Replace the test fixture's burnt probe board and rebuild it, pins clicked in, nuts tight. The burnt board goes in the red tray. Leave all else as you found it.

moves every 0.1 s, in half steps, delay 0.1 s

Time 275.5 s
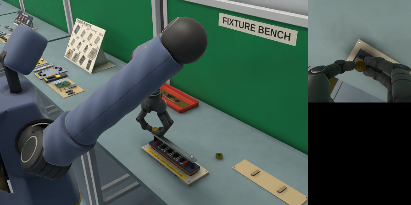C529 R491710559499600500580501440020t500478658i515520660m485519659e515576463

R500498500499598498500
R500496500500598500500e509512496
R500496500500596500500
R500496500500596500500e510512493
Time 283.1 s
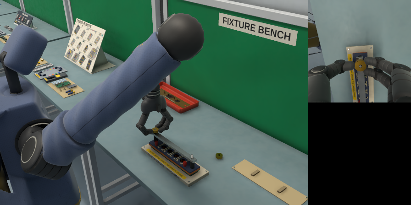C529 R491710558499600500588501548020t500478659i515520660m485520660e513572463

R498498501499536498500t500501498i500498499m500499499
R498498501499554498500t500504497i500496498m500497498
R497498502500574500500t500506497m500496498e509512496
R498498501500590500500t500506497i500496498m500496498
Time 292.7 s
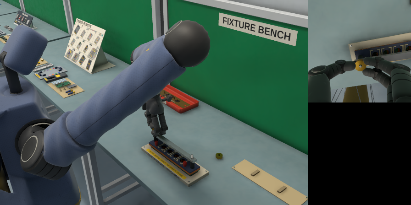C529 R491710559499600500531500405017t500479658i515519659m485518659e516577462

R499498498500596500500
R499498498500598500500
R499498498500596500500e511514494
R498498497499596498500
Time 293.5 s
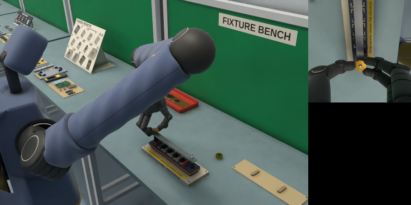C529 R492710559499600500406500466017t500479658i515519659m485518659e520582461

R496498498500596500500e508510494
R496498498500596500500
R495496496498596501500e509512496
R496496498498596501500
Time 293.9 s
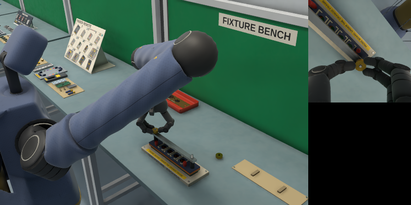C529 R492710558499600500407499537017t500479658i515519659m485519660e522584461

R496498498500598500500e506512495
R494498499500596500500
R494496499500596500500e508512497
R494498499500598500500
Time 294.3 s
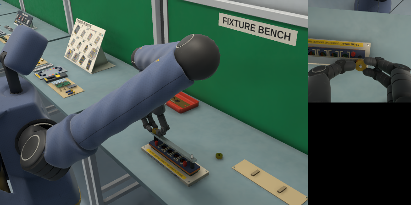C529 R492710558499600500447499585017t500479658i515519659m485519660e523586460

R494498499499596498500e506510498
R496496501500596500500
R494496502500598500500e508512497
R496498501500594500500
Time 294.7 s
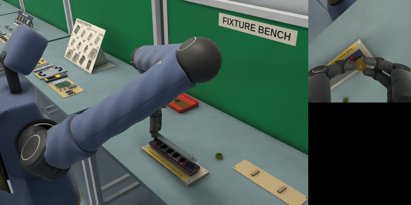C529 R492710558499600500525500597017t500479658i515519659m485519660e524588460

R497496502500580500500e504508499
R497496502500562500500
R497496502500534500500
hold
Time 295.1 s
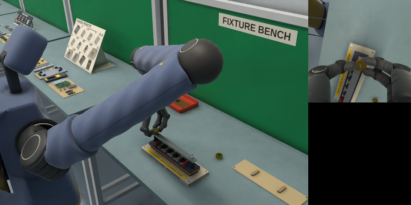C529 R491710558499600500564500577017t500479658i515519659m485519660e525589460

hold
hold
R498496501500496500500t500503499i500498499m500498499
R498496501500494500500t500499500i500501500m500501500
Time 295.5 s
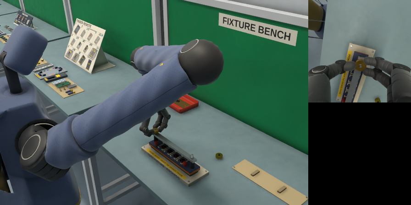C529 R491710558499600500565500576017t500479658i515519659m485519660e525589460

R498498501500488500500t500498500i500502500m500502500
R498498501500480500500t500497500i500503500m500503500
R497496500500464500500t500497500i500503500m500503500e496496498
R497494500499446498500
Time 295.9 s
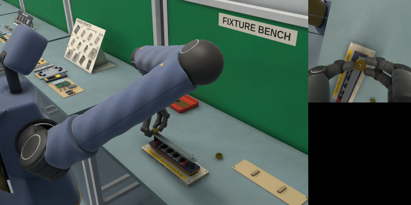C529 R491710558499600500552500586024t500476659i515522660m485522660e525589460

R497494500499426498500i500501500
R498498501500412500500m500501500e496496495
R500500500500404500500m500501500
R500498500500404500500i500501500e496494495
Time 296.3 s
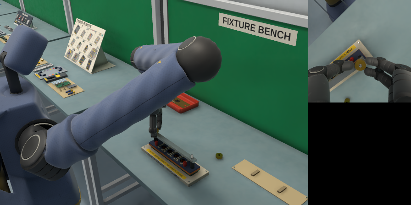C529 R492709558499600500492500600026t500474659i515523660m485523660e524587460

R498498501500402500500
R497496502500402500500e496494498
R498498501500404500500
R498498501500404500500e495492496
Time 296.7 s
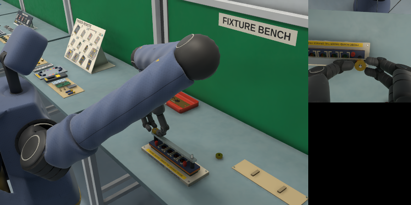C529 R492709558499600500435500576027t500474659i515524660m485524660e523586460

R498498501500404500500
R497496502502404499500e494492499
R497498502502404499500
R498498501500404500500e494492499
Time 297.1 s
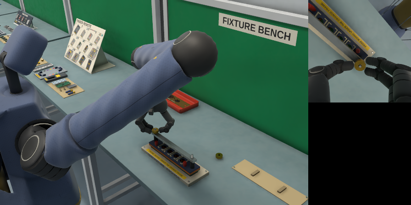C529 R492709558499600500400499505027t500474659i515524660m485524660e521583461

R498498501500402500500
R497496502500402500500e494492499
R497498502500404500500
R497498502502404499500e494492499
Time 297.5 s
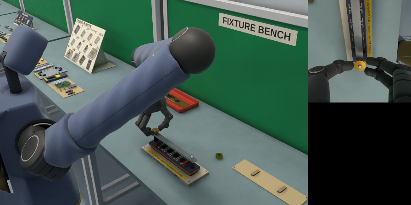C529 R492709559499600500422499437027t500474659i515524660m485524660e519581461

R496498501502404499500
R496496501500404500500e494492499
R496498501500402500500
R496498501500402500500e493492500
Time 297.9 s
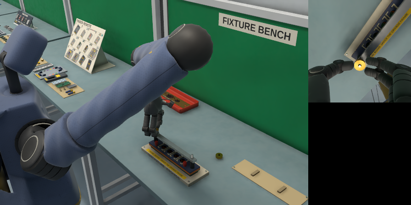C529 R492709559499600500483500401027t500474659i515524660m485524660e518579462

R496498501500404500500
R497496500500404500500e493492498
R497498500502404499500
R497498500502404499500e493492498
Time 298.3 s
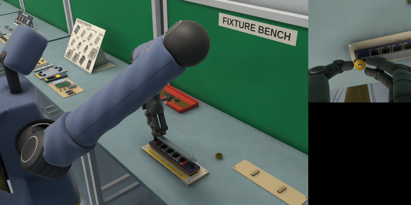C529 R491709559499600500553500415027t500474659i515524660m485524660e516576462

R497498500500402500500
R497496500500404500500e493492498
R497498500500404500500
R497498500500404500500e494494499
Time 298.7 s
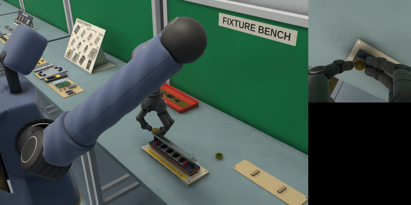C529 R491709558499600500593500463027t500474659i515524660m485524660e514575462

R497498500500404500500
R497498500500406500500e494494499
R497500500500420500500
R497500500500440500500
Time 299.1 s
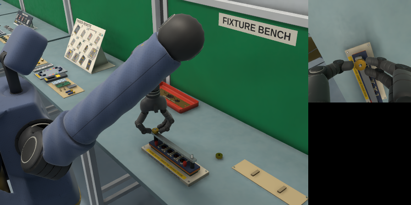C529 R491709558499600500593501537027t500474659i515524660m485524660e512572463

R497498500500466500500
Re499498498
hold
hold
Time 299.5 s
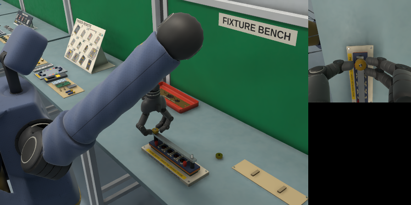C529 R491709558499600500586501551027t500474659i515524660m485524660e512572463

R498500501500504500500t500506500i500496500m500495500
R498498501500508500500
R498498501500512500500i500496500m500495500
R497498502500518500500t500501498i500499499m500499499
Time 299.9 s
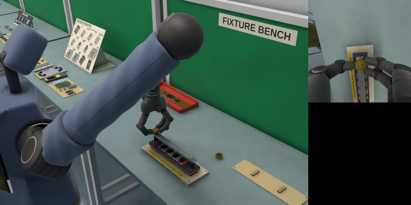C529 R491710558499600500589501546021t500478659i515522660m485520660e512572463

R497498502500536500500t500507495i500494497m500495497
R497498502500554500500t500512492i500490495m500491495e505506496
R497498502499574498500t500514493i500489495m500490495
R497496502499590498500t500514493i500488495m500490495
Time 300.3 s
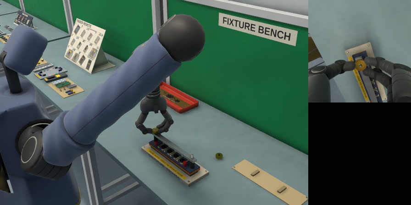C529 R491710558499600500600501510018t500479657i515521659m485518659e513573463

R497496502500596500500e511512494
R500496503500596500500m500490496
R500496503500596500500e509512496
R500496503500598500500
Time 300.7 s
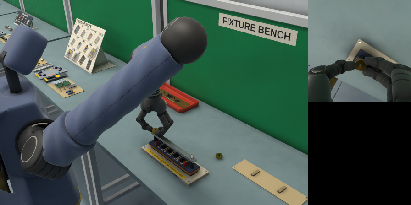C529 R491710559499600500581501442017t500479658i515520659m485518659e515575463

R500496503500598500500e510514497
R500498503500598500500
R498496501499596498500e510512497
R500496500500596500500
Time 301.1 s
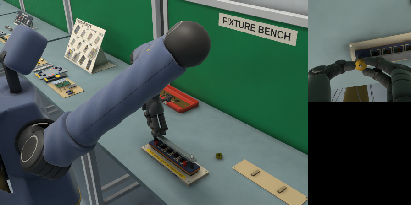C529 R491710559499600500531501405017t500479658i515520659m485518659e517577463

R500498500500596500500e509512496
R500498500500598500500
R500496500498596501500e508512497
R499496498498596501500
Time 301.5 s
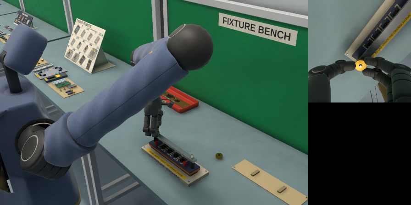C529 R492710559500600500460500408017t500479658i515520659m485518659e519579462

R499498498499596498500e508512494
R499498498499598498500
R499496498500598500500e510512493
R498498497500596500500
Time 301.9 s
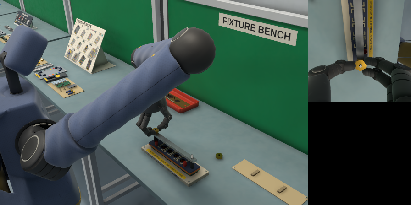C529 R492710559499600500406499466018t500479658i515520659m485518660e520582462

R498498497500596500500e510512493
R496498495500598500500
R497498500500598500500e508512494
R496498501500598500500
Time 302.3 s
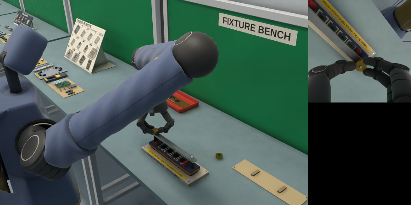C529 R492710558499600500407499536015t500480657i515517659m485519660e522584460

R496496501500594500500t500512494i500493496e506512498
R497498502498572501500
R498498501500492500500
Rt500511495i500494497m500487494
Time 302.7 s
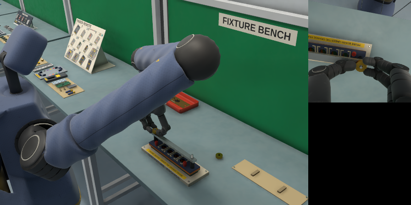C529 R492710558500600501426499567016t500480657i515517659m485520660e523586460

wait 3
Rt500509496i500494497m500489495
Rt500504498i500497499m500495498
Rt500499500i500501500m500501500
Rt500498500i500502500m500502500
Rt500497500i500503500m500503500
Rt500496500i500504500m500504500
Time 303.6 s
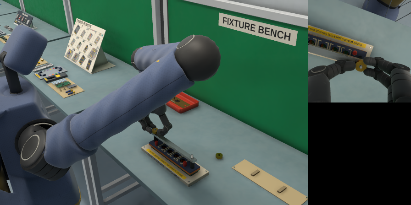C529 R492710558500600501422499563020t500478658i515519659m485522660e523586460

Rt500495500i500506500m500504500
Rt500497501i500506501
Rt500498501m500501500
Ri500501501
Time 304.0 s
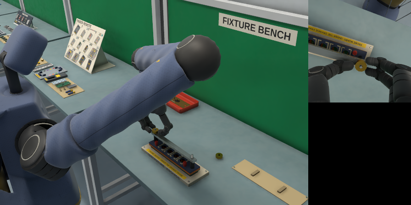C529 R492710558500600501422499563030t500473658i515525660m485526660e523586460

hold
R496488501
R496476501
R497460500500490500500e485480484
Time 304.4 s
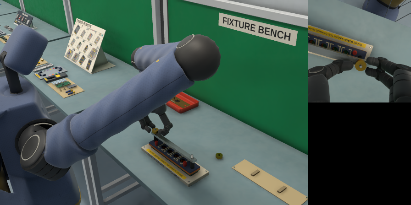C529 R492709558500600501422499563030t500473659i515526660m485526660e523586460

R502450499500474500500e479472478
R508450497499460498500
R514458495499448498500
R522468493500440500500
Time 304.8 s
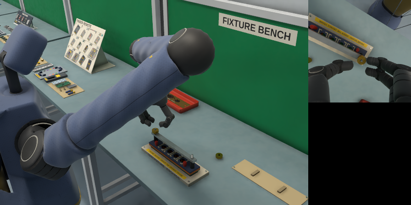C529 R494698557500600501408500539030t500473659i515526660m485526660e518579455

R531478491500436500500e491494472
R542490486499432498500e493498475
R552496483499430498500e499504473
R567504479499428498500e503510468
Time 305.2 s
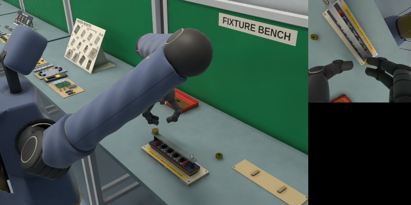C529 R502696555499600501400500496030t500473659i515526660m485526660e516578451

R579508475500430497500e503514465
R587510472500430497500e505514466
R589508472500430497500e504512472
R587508472499430498500e505512476
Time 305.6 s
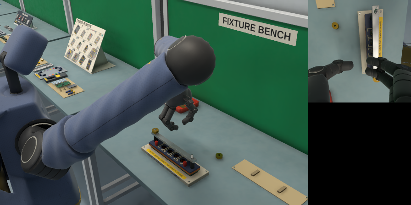C529 R522698548499600501419500441030t500473659i515526660m485526660e517581442

R585510473499432498500e504512479
R585510473500430497500e502508483
R578508474499426496500e500504490
R567508479499422496500e504508492
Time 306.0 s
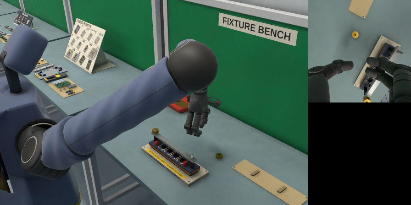C529 R540701542499600501461500408030t500473659i515526660m485526660e517583439

R555512483500420497500e519532488
R548516487500422497500e521532492
R539524488500424497500e516522498
R530528493500426497500e524536495
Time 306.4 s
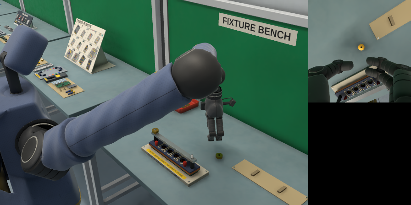C529 R551704539499600501511501401030t500473659i515526660m485526660e520587437

R522534493500428497500e525540496
R518542494500430497500e520534500
R510546497499434498500e527546499
R504550499499438498500e529548498
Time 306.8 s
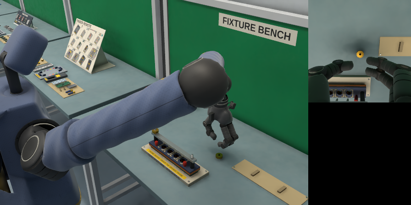C529 R556715537500600500564501424030t500473659i515526660m485526660e525595437

R500542500500442497500
R497528500500448497500
R496512501500468500500
hold
